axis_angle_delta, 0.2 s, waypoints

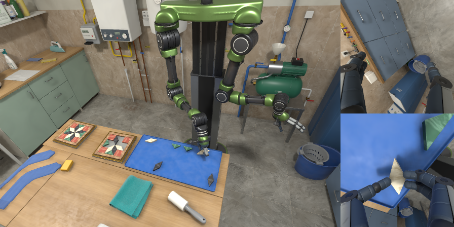R 416 78 877, 0 0 -100, -83 -55 0, 23, tips 0 -20 129, 12 19 131, -12 20 131. L 156 585 951, 17 68 -71, -48 -58 -66, 126, tips 0 75 145, 12 -74 147, -12 -74 147. Base. Camera 1182 211 1874, -70 -30 -65, -32 94 -9

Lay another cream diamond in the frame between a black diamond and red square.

right position: 0.2 -2.3 1.5; rotation: -0.01 0.01 -1.00 5.5; gripper: 0.8; thumb: 0.0 0.8 -0.4; index: 0.0 -0.6 -0.3; middle: 0.0 -0.7 -0.3
left position: 0.0 0.0 0.0
base: 0.0 0.0 0.0
